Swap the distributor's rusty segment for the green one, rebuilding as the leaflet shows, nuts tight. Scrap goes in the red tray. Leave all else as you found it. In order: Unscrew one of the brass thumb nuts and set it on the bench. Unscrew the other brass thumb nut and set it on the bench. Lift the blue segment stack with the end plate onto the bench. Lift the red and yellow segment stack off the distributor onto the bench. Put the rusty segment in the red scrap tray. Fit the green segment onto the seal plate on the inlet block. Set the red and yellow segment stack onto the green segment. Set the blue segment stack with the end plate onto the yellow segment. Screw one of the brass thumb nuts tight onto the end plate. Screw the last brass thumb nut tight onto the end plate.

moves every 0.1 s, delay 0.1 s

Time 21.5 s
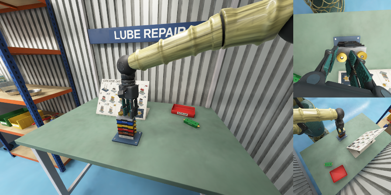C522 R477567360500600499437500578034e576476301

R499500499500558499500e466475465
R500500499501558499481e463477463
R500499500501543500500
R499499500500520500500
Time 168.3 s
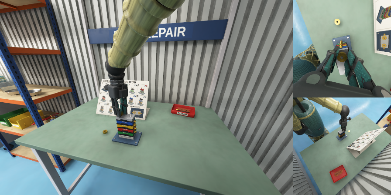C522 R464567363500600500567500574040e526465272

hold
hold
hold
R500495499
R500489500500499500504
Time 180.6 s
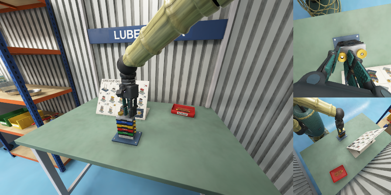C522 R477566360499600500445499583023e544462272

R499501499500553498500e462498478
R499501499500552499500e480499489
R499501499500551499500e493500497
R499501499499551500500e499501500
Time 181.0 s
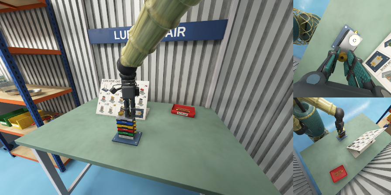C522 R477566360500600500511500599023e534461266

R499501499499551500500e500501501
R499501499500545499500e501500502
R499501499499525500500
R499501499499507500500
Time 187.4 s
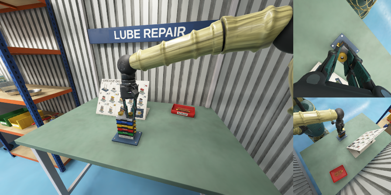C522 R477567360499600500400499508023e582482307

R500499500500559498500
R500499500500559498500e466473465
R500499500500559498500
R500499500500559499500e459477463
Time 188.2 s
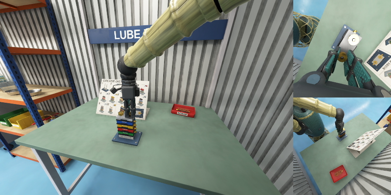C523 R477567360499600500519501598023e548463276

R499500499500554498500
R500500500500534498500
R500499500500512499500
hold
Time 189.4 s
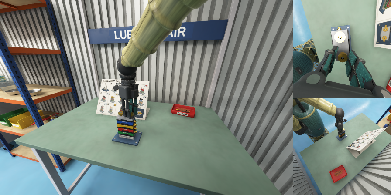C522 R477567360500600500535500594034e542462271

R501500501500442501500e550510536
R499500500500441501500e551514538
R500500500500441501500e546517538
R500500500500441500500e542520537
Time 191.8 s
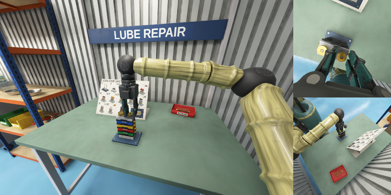C522 R477566360500600500600500505034e595526343

R499500500500447500500e497524513
R499500499500447500500
R500501500500447500500e496524513
R500501499500446500500
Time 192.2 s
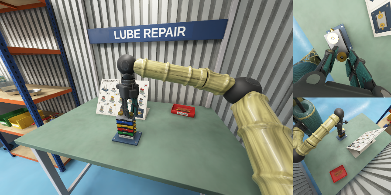C522 R477566360500600500557500582034e594536348

R499501500500453500481e496521510
R499500500500473500500
hold
R500500500
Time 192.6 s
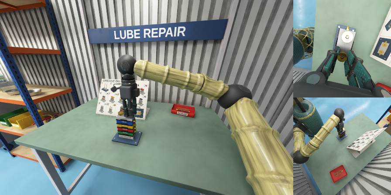C522 R477566359500600500526500597025e592542351

hold
hold
R500500500500523500500
R500500500500545499500e504481491
R500500500500554499500
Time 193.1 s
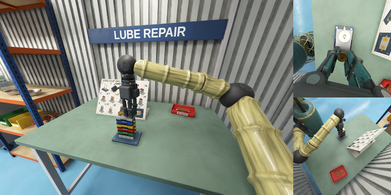C522 R477566360500600500564500577025e593538349

R500500500500554499500e503478489
R500500500500554499500
R500500500500554499500e501477488
R500500500500554499500
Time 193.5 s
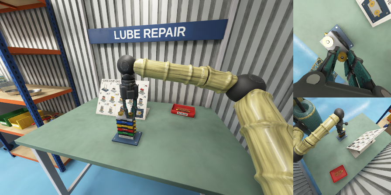C522 R477567360500600500599500516025e595528344

R500500500500554499500e500475486
R500499500500554499500
R500499500500554499500e498475485
R500499500500554499500
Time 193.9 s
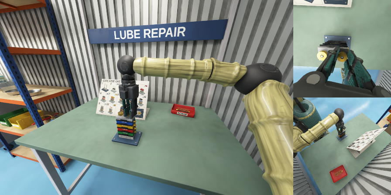C522 R477567360499600500572501431025e595518338

R500499500499555499500e496474482
R501499500499556499500
R501499500499556499500e493472481
R500499500499557499500e492472481
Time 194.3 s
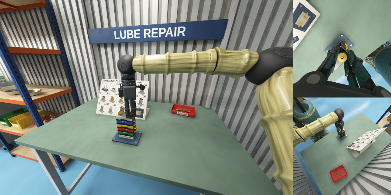C522 R477567360499600500507500400025e594506329

R500499500499556499500e489472479
R500499500499556499500e488472477
R500499500499557499500
R500499500500559499500e483469473
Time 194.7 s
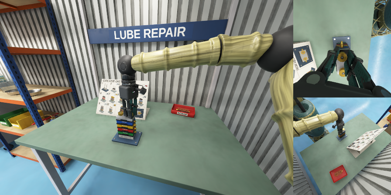C522 R477567360499600500429499430024e589493319

R500499500500559499500
R500499500500559499500e479470470
R500499500500559499500
R500499500500559499500e472471466
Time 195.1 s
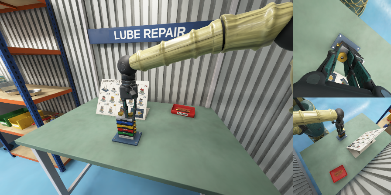C522 R477567360499600500401499512024e580481306

R500499500500560498500
R500499500500559498500e464474464
R500499500500559498500
R500499500500559499500e459478463
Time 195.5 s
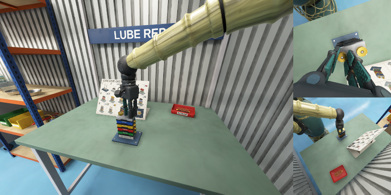C522 R477567360499600500448500585024e566469290

R499499499500558498500
R499499500500558498500e451485463
R499500499500559498500
R500500499500558499500e448492465
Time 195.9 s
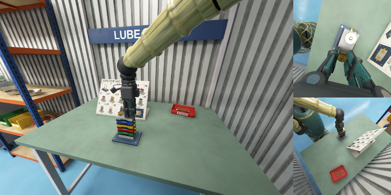C522 R477567360499600500544500590023e546462274

R500500500500541499500
R500500500500518499500
hold
hold
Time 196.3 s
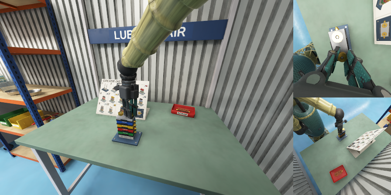C522 R477567360499600500567500575023e537462268

R500499500500499499510
hold
hold
hold
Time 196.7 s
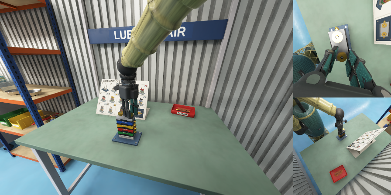C522 R477567360500600500566500575034e536462268

R499501499500493500500
R499501499500470500500e529502519
R500500500500450500500
R502500502500442501500e551510536
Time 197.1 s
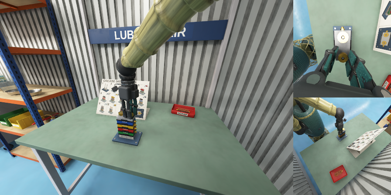C523 R477567360500600500520500598033e546463275

R500500500500441501500
R500499500500441500500e547517538
R500499500500442500500
R500500501499441501500e540524538
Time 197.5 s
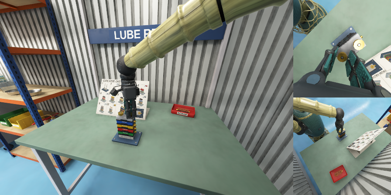C522 R477567360500600501444500583033e566469291

R500501500499441500500e537526538
R500500500500441500500
R500500500500442501500e529528534
R499500499500441500500e527531534
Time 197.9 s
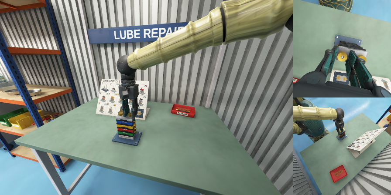C522 R477567360500600500400500508033e581481307

R500501500500441500500
R500501500500441500500e519531530
R499500499500442500500
R500501500499443500500e514530527
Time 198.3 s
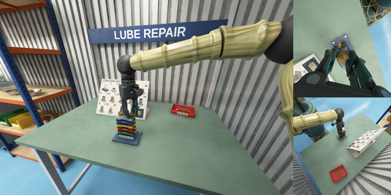C522 R477567360500600501431501428033e589494320

R499500500499443500500
R499501500500444500500e510530524
R499500499500444501500
R500500500500444500500e507529521
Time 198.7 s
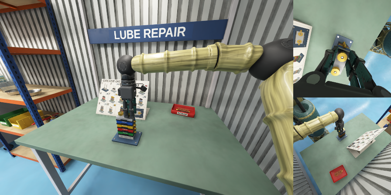C522 R477567360500600500510500401033e593507330

R500500500500444500500
R499501500500445500500e503526518
R500501500500446500500
R500501500500446500500e501526517
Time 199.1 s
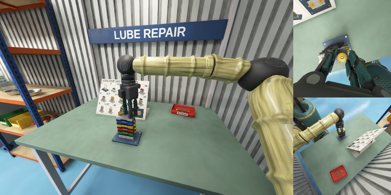C522 R477567360500600500586500450033e595518338

R500500499500446500500
R499501500500447500500e499525515
R499500499500447500500
R500501500500446500500e498525513
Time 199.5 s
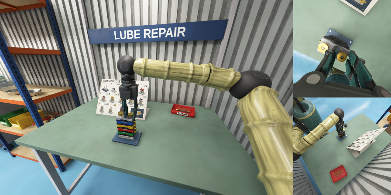C522 R477567360500600500598500518033e595529344

R500500499500446500500
R499501500500446500500e496524513
R499500500500446500500
R499501500500449500481e495522511
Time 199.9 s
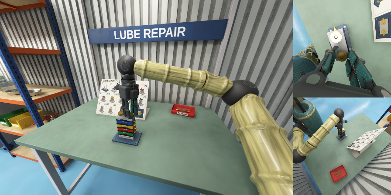C523 R477567360500600500545500589033e593539349

R500500499500467500500
R500500500500488500500
R500500500
hold
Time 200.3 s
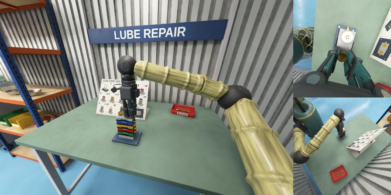C522 R477567360500600500526500596023e592542351

hold
R500500500499523500500e501492496
R500500500499546499500e503483492
R500500500500554499500
R500500500500554499500e504476488
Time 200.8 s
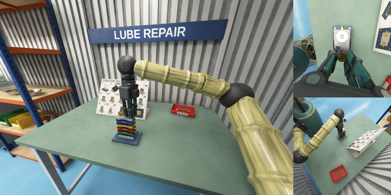C522 R477567360500600500565500576023e594536348

R500500500500554499500e503478489
R500500500500554499500e502477488
R500499500500555499500
R500499500500555499500e500475486
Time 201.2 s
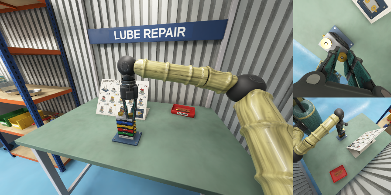C522 R477567360499600500600501494023e595526343

R500499500500554499500
R500499500499554499500e498475485
R500499500500554499500
R500499500500554499500e496474483
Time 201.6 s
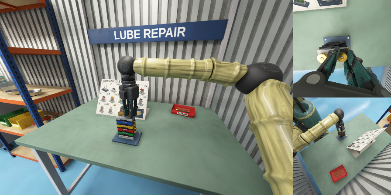C522 R477567360499600500563501423023e595515336

R500499500499554499500
R500499500499556499500e493473481
R500499500499556499500
R500499500500557499500e490472479
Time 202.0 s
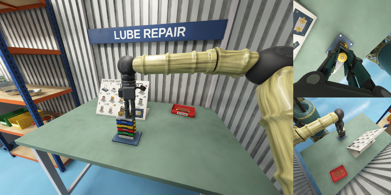C522 R477567360499600500485500401023e593503327

R500499500500557498500
R500499500499557499500e486471476
R500499500500556499500
R500499500500556499500e483471473
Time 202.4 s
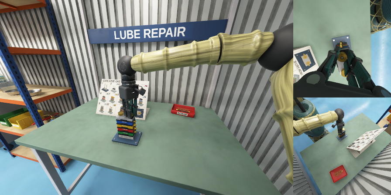C522 R477567360499600500415499447023e588491317

R500499500500557499500
R500499500499557499500e477471470
R500499500500557499500e475472469
R500499500500557498500
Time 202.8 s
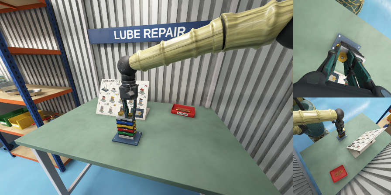C522 R477567360499600500402499520023e579479304

R500499500500556498500e467474466
R500499500500556498500
R500499500500557499500e462478465
R500499500500557499500
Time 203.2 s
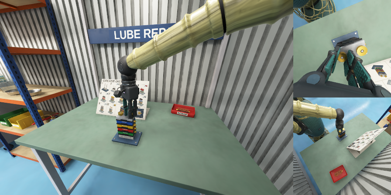C522 R477567360499600500452500588023e565468289

R500499500499557498500e455483464
R500499500499557498500
R500499500500552498500e454490468
R499500499500543499500
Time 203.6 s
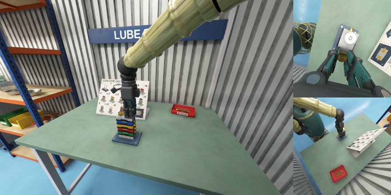C522 R478567360499600500542501591023e546463275

R500500500500530499500
R500500500500515499500
hold
hold
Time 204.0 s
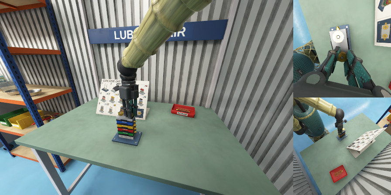C522 R477567360500600500564500577023e539462270

R500499500500502500516
hold
hold
hold
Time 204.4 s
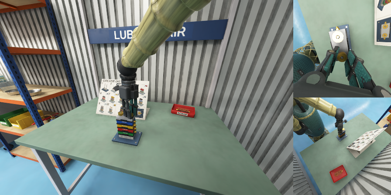C522 R477567360500600500565500576040e539462270

hold
hold
R500491499
R500479499500498500540e507498494
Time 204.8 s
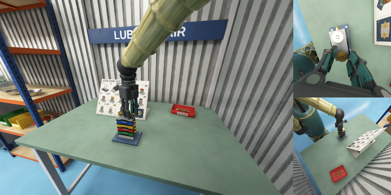C523 R477566360500600500565500576040e539462269

R500468497501492500540e515497494
R500462494500486500540e521497494
R500461486500482500540e532497496
R501465477500481500530e542498498
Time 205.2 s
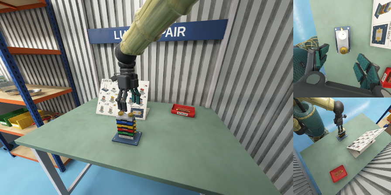C522 R477550357500600500550500587093e549460266

R502474471500482500500e544499500
R502483469500485500500e539501500
R500490476499490500500e528502501
R500495483499494500500e517502502
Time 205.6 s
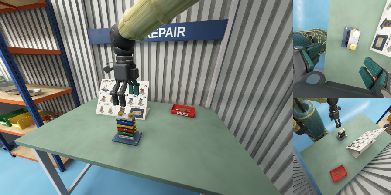C522 R478542345500600501529499596112e565460266

R499498492499497500500
hold
hold
R500501500
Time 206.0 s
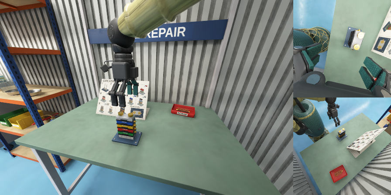C522 R478541343500600500526500596112e567460266

hold
hold
hold
hold
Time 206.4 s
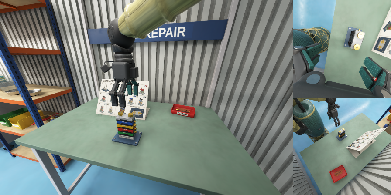C522 R478542343500600500527500596112e567460266

hold
hold
hold
hold
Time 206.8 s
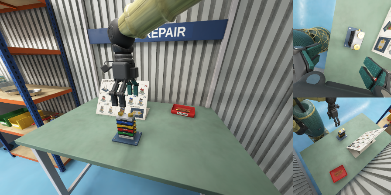C522 R478542343500600500527500596112e567460266

done
